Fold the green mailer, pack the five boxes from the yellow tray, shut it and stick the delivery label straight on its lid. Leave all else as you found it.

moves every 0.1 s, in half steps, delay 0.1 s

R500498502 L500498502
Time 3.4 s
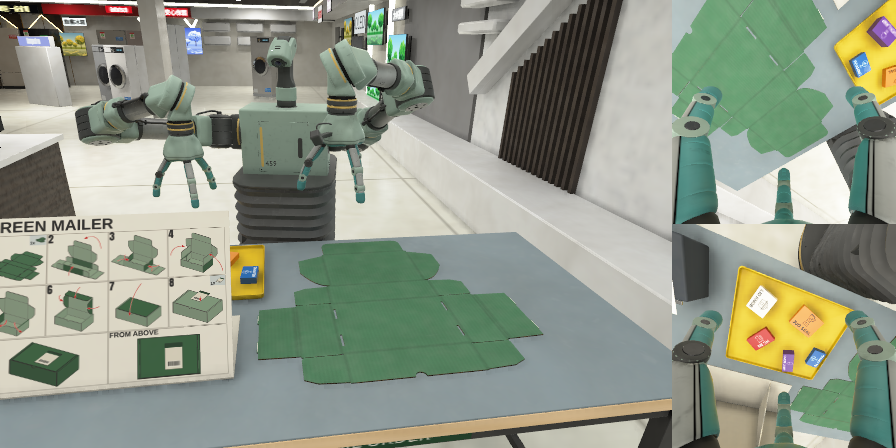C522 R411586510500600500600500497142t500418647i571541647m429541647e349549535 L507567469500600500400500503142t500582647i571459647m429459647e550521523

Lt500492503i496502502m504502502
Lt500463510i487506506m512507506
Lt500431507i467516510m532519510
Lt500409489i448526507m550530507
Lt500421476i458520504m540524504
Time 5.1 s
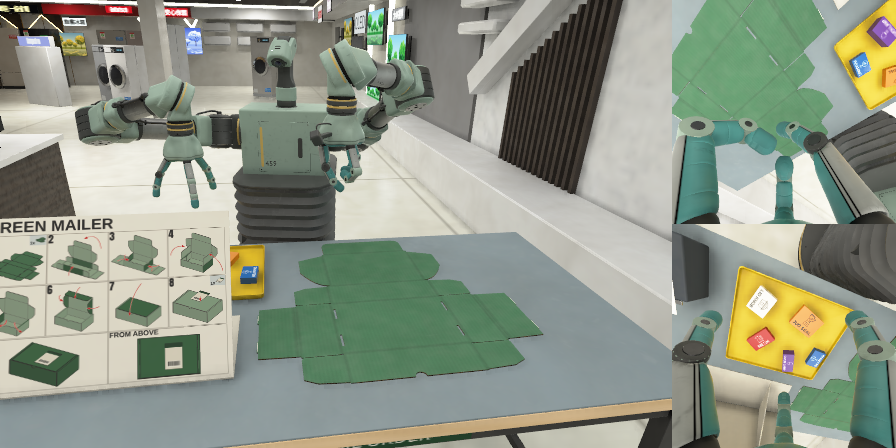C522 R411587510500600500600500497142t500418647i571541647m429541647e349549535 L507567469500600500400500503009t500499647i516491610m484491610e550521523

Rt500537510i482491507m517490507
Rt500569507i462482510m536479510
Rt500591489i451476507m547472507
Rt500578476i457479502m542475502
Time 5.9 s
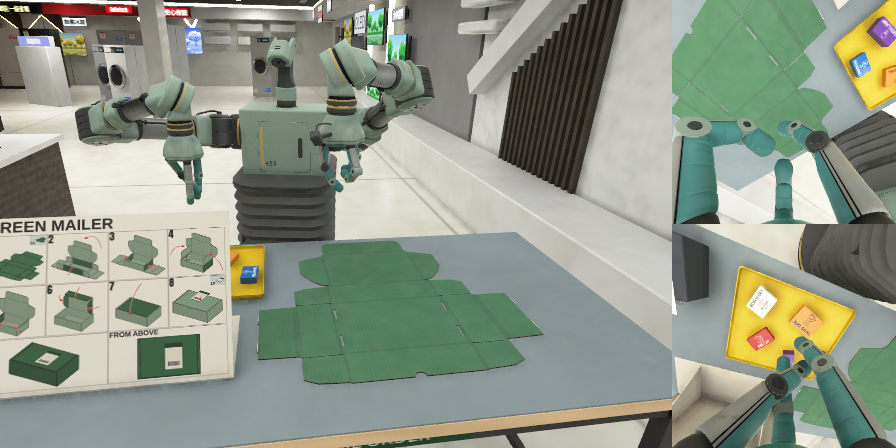C522 R411587510500600500600500497033t500529634i517515656m481510656e349549535 L507567469500600500400500503010t500500647i516491608m483490608e550521523

Rt500480512i491491474m507497474
Rt500474512i500495459m501500458
Ri506500464m495503463
Rt500484507i505505474
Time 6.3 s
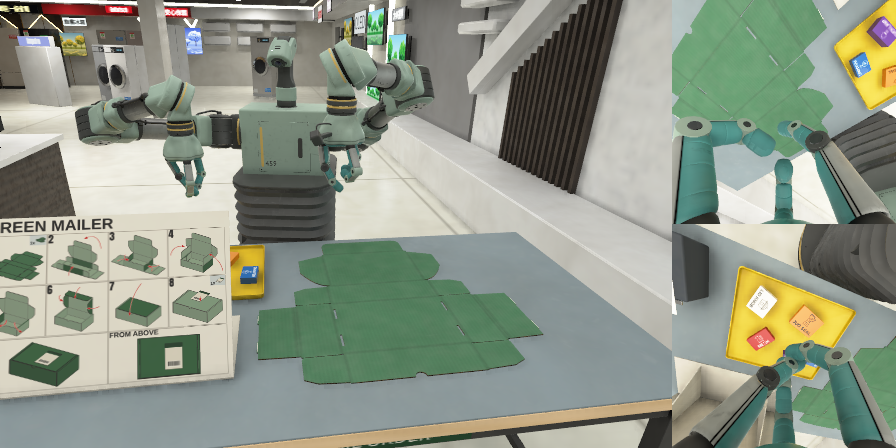C522 R411587510500600500600500497015t500517639i513504628m486505627e349549535 L507567469500600500400500503010t500500647i516491608m483490608e550521523

Rt500490504i502503490
Rt500495502i503502497m498502496
Ri502501498m499501498
R502492502 L502492504
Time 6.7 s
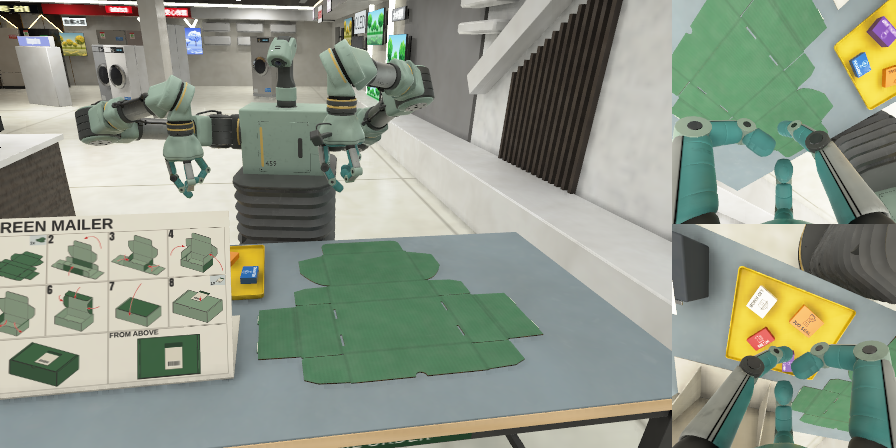C522 R411587510500600500600500497009t500501646i516509610m484509609e349549535 L507567469500600500400500503010t500500647i516491608m483490608e550521523

R502480502e502484498 L502480504e496486496
R502462502e502466498 L500462504e496468496
R500444504e502448498 L500444504e494450497
R500434504e502440500 L500434504e492442499
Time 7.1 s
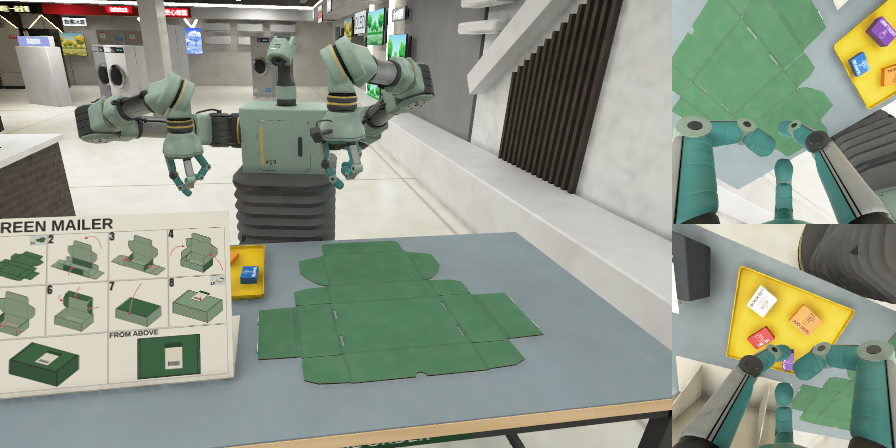C522 R411583510500600500600500497010t500500647i517509609m484509608e349544535 L507563469500600500400500503010t500500647i516491608m483490608e550517523

R500436504e502442500 L500436504e492444497
R500440502e502444498 L500440502e492446497
R500442502e502446498 L500444502e494448497
R502450502e502452498 L500450502e495452494
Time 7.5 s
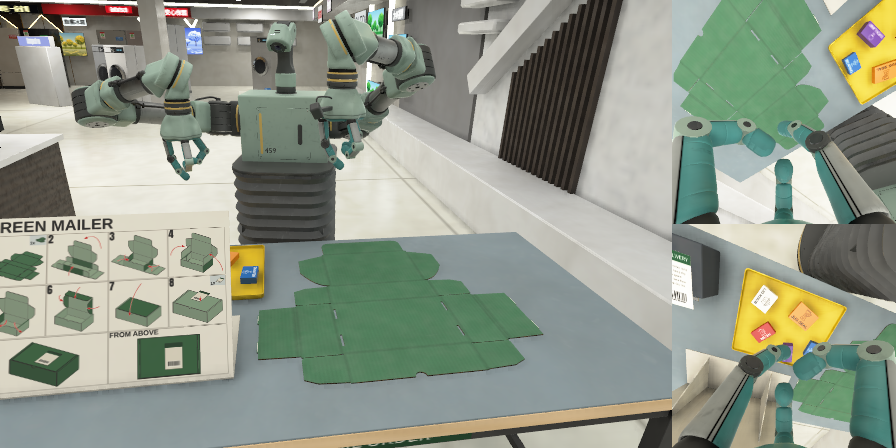C522 R411572510500600500600500497010t500500647i517509608m484509608e349534535 L507552469500600500400500503010t500500647i516491608m483490608e550506523

R502462502e500462498 L500462502e499462494
hold
R500492502
hold
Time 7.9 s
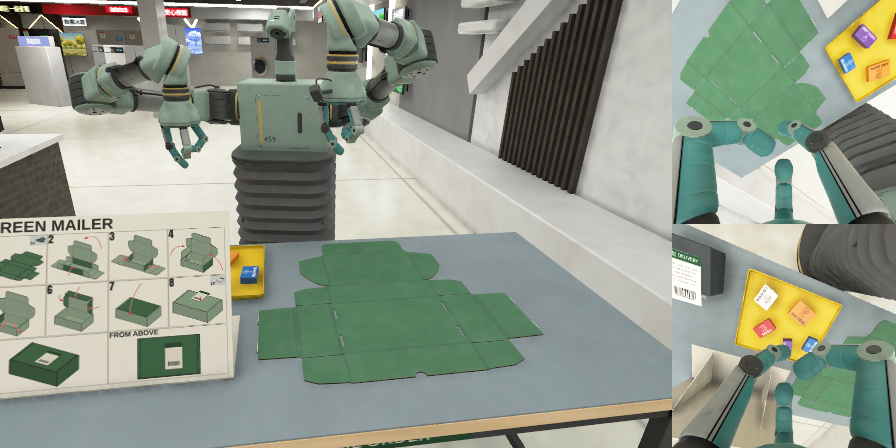C522 R411566510500600500600500497010t500500647i517509608m484509608e349529535 L507546469500600500400500503010t500500647i516491608m483490608e550501523

hold
hold
hold
B499501500
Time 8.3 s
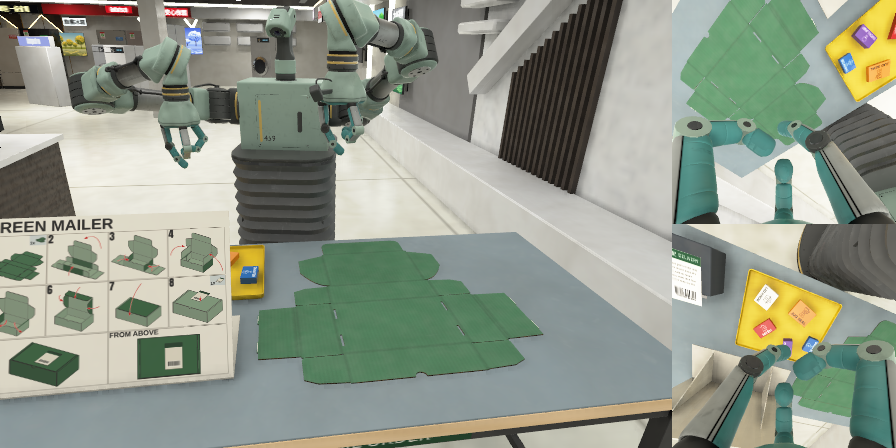C522 R411567510500600500600500497010t500500647i517509608m484509608e349529535 L507547469500600500400500503010t500500647i516491608m483490608e550501523

B495506502
B489515506
L509496507 B483524509
B476532512
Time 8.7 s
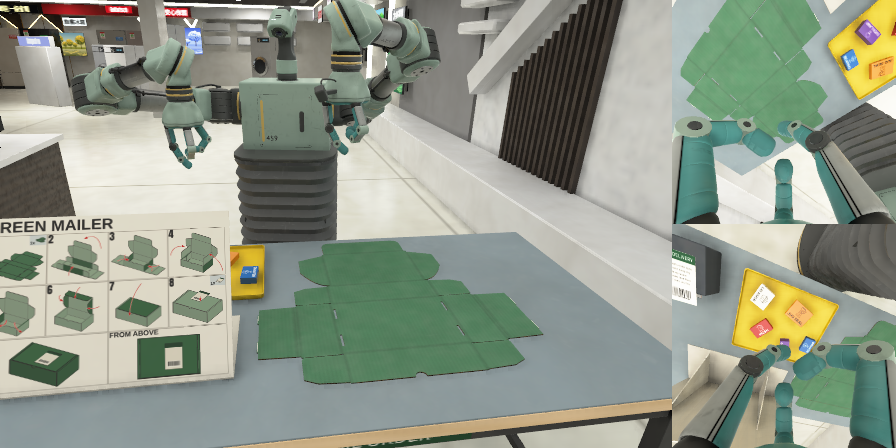C522 R417567513501600501600499498010t500500647i517509608m484509608e356529537 L513547473501600500400501502010t500500647i516491608m483490608e558501529

B471540515
B466546517
B463550518
B460553519
